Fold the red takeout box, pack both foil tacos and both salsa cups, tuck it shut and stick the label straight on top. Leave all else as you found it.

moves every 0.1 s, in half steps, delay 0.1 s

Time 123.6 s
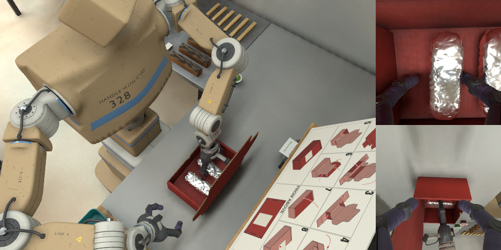C562 R483732294535583544422500562060t500461646i500538646e404664272 L520763347513599489437500422064t500543646i500462646e528663396

L496460499e496470499
R502498508498500500500 L493422495
R512500526491500504500 L495402503t500498500
R525504548483500508500 L504402520500496502500t500502500i500494500
R537506564478500511500 L520428553500480510500t500502500
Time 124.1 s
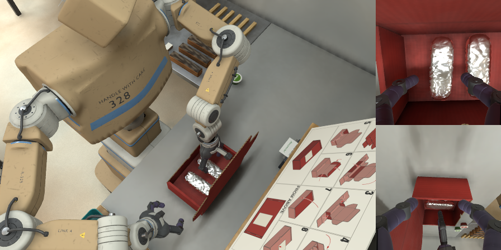C562 R485733299532586538422502562060t500461646i500538646e409663273 L520744347514598489438500421064t500542646i500461646e529649400

R543508572474502514500 L531462583502462518500
R544510576472502514500 L535482601500454520500
R541514573474502512500e600480545 L534492605500454520500
R534530560476502512500 L528498607502454520500
R529550549478502513500 L524502609503454522500
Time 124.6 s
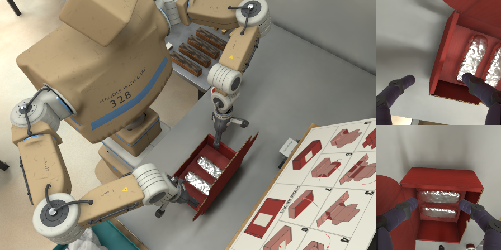C562 R496738316521596517422506563060t500461646i500538646e434660283 L528739372501600491473491404070t500544646i500457646e547647424

R522568534482502512500 L518508611503454522500
R513572520488500509500 L510512608502454520500e532520616
R506570509493500504500 L502516608502454520500e520520618
R503562503496500501500 L497518607502456520500
R503548503 L495518606502456520500
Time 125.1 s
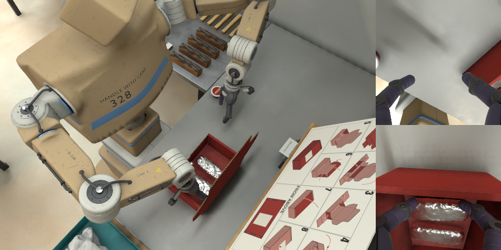C562 R500757321514599507422507562060t500461646i500538646e447669293 L531743401486598488517491402071t500544646i500457646e555653457

R503534505 L493520608500454520500
R506516509 L493520606500456520500
R507504513 L492520604502458520500
R507500515 L493516590502462518500
R509498514 L494512573501470514500
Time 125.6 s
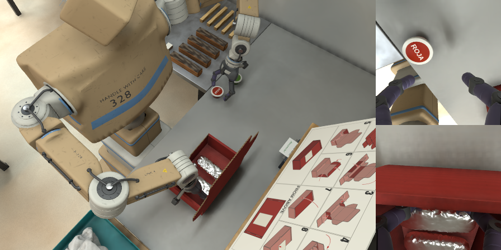C562 R503762324514599507422507562060t500461646i500538646e449672296 L530748429475595480556498417071t500544646i500457646e545664493

L495506540502484508500
hold
R498498498 L498498500502498500500
hold
hold
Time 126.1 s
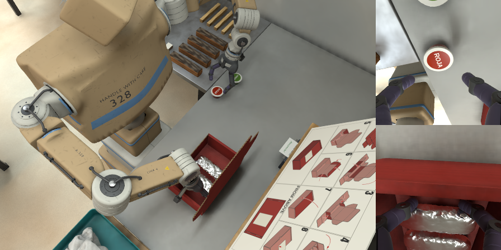C562 R504762325514599507422507562060t500461646i500538646e450673297 L530750434473594479562500422071t500544646i500457646e541666499

hold
hold
R498498498 L497496497
R497496497 L497496495
hold
hold
